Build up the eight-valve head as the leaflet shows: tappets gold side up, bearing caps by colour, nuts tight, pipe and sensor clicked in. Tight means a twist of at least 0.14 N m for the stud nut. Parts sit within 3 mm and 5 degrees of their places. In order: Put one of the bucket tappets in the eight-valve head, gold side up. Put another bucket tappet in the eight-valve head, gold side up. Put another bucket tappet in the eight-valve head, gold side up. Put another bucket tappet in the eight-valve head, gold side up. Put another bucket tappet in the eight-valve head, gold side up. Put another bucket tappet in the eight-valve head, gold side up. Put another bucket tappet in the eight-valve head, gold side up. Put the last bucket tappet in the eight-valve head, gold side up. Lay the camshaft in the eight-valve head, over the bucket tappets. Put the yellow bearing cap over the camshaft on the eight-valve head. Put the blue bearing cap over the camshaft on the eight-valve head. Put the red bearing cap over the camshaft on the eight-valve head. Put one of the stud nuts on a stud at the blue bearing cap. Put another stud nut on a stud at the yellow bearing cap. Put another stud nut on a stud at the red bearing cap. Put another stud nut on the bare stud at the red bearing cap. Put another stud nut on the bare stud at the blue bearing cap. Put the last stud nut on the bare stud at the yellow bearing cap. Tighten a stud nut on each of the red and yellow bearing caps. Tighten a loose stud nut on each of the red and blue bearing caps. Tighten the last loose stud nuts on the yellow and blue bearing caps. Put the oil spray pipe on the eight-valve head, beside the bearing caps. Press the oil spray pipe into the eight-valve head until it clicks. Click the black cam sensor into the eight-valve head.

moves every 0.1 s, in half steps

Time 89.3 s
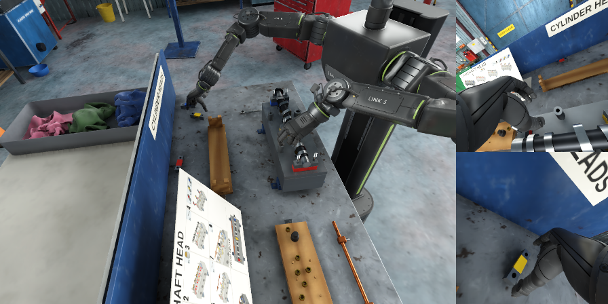C548 R447684489501600500404501529059t512490603i512586605m505537563r492534555l482533550e517609534 L537645389485597518591507540036t512485604i520436605m505436605r492466556l482467550e617590336

hold
hold
R503500499500500500500
hold
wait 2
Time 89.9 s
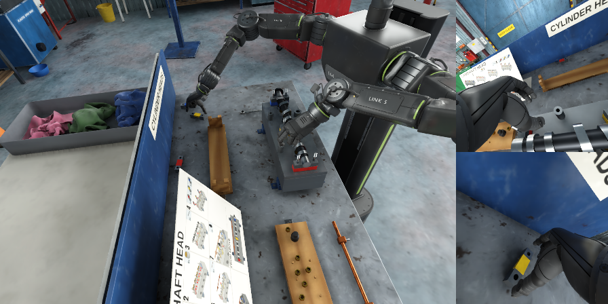C548 R447687489500600500404500529059t512490603i512587605m505537563r492534555l482533550e517611533 L537645389485597518591507540036t512485604i520436605m505436605r492466556l482467550e617590336

hold
hold
R503498499
hold
hold
R503498499
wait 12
R507504497500506500500 L508484488
R509510497500512500500 L514466476
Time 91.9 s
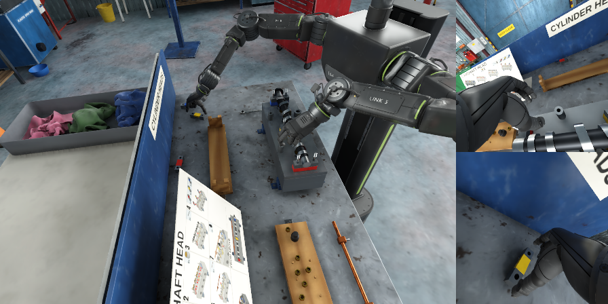C548 R447687489500600500405500531059t512490603i512587604m505537563r492534555l482533550e516611533 L537644388485597518591507540036t512485604i520436605m505436605r492466556l482467550e618590336

R511518495500512500500 L522442457
R509524497499510502500t500508502i500497501 L527426446
R507522497t500510502i500495501e494506484 L526428447
Rt500509501i500495501e494502487 L522440457
